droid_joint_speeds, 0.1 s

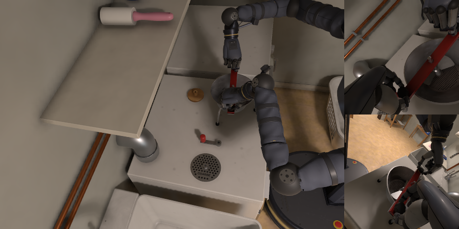R joints 60 61 -53 93 110 -87 -67, 486 -289 1016, 0 -1 -100, -9 100 -1, 12, tips 14 26 124, 16 63 124, 7 44 71, -10 40 63, -21 39 57. L joints 73 15 -76 104 44 -84 59, 512 -67 1017, 0 1 -100, -91 42 0, 10, tips 16 -30 123, 16 -67 125, 6 -43 71, -9 -40 63, -21 -39 57. Torso joints 737. Base. Camera 591 599 1915, 15 -57 -81, -99 -7 -13

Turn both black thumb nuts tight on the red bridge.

[-0.27, 0.55, -0.01, 0.80, -0.68, 1.21, 1.93, 1.00, 0.000, 0.000, 0.000, 0.000, 0.000, 0.000, 0.000, 0.000, -0.009, 0.000, 0.000, 0.000, 0.007, 0.010, -0.016, 0.22, 0.27, -0.17, -0.35, 1.31, 1.09, -2.17, 1.00, 0.000, 0.000, 0.000, 0.000, 0.000, 0.000, 0.000, 0.000, 0.000, 0.000, 0.000, 0.000, -0.002, -0.001, -0.011, 0.009, 0.000, 0.000, 0.00]
